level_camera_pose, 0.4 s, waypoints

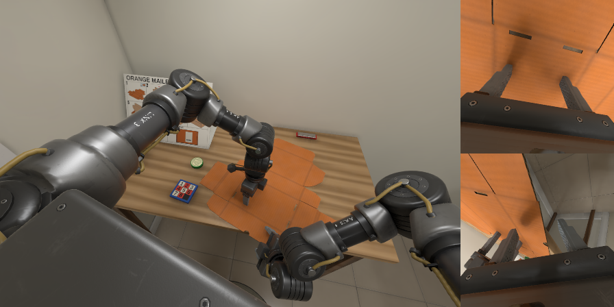R 112 674 196, -12 76 64, -43 54 -73, 70. L 84 671 373, 0 100 0, 51 0 86, 85. Base. Head 27 49. Camera 686, 0 76 65, 100 0 0
R528668299488576564457554427070 L521668343500600500551500586085 B500500500 E500500

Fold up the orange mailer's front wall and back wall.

R530668304490577563456554428064 L521670343500600500551500586085
